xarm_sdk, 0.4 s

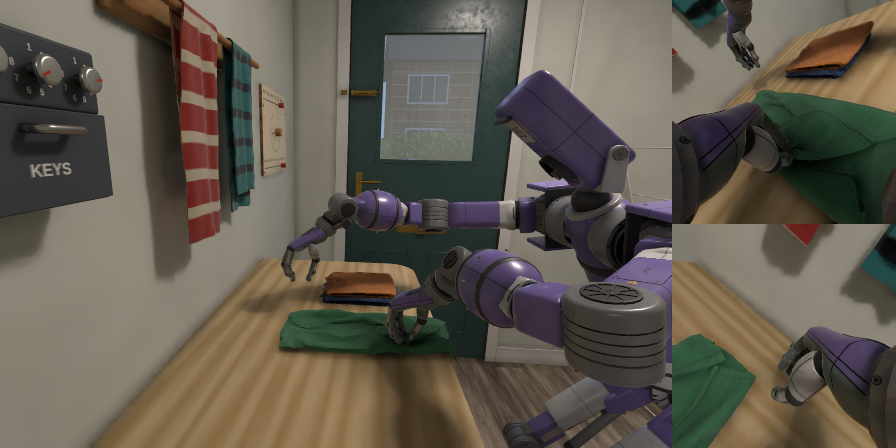R 757 -117 103, 5 10 -99, 98 21 7, 28, tips 15 26 125, 21 68 125, 4 68 125, -13 69 121. L 489 45 33, 3 -6 -100, -87 50 -5, 0, tips 15 -41 123, 20 -56 125, 4 -55 124, -13 -55 122. Base. Camera 615 787 449, 5 -98 -21, -100 -6 2
right.set_servo_cartesian([757.3, -117.2, 102.6, 176.1, -5.1, 102.5])
right.set_gripper_position(245)
right.move_thumb(15.0, 25.6, 124.5)
right.move_index(21.1, 68.2, 125.4)
right.move_middle(3.9, 68.3, 125.3)
right.move_ring(-12.8, 68.7, 121.3)
left.set_servo_cartesian([489.2, 44.8, 33.2, -177.0, -2.0, -119.9])
left.set_gripper_position(0)
left.move_thumb(15.1, -40.8, 123.3)
left.move_index(20.2, -55.6, 125.2)
left.move_middle(3.8, -55.1, 124.3)
left.move_ring(-12.5, -55.0, 121.7)
base.move(0.0, 0.0, 0.0)

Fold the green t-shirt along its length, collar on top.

right.set_servo_cartesian([757.2, -117.4, 102.6, 176.1, -5.1, 102.5])
right.set_gripper_position(249)
right.move_thumb(15.0, 25.5, 124.5)
right.move_index(21.3, 67.7, 125.4)
right.move_middle(3.8, 68.1, 125.3)
right.move_ring(-12.8, 68.3, 121.3)
left.set_servo_cartesian([489.1, 44.9, 33.2, -177.0, -1.9, -119.9])
left.set_gripper_position(112)
left.move_thumb(15.2, -32.3, 124.1)
left.move_index(20.9, -61.2, 125.3)
left.move_middle(3.8, -59.9, 124.8)
left.move_ring(-12.6, -61.8, 121.7)
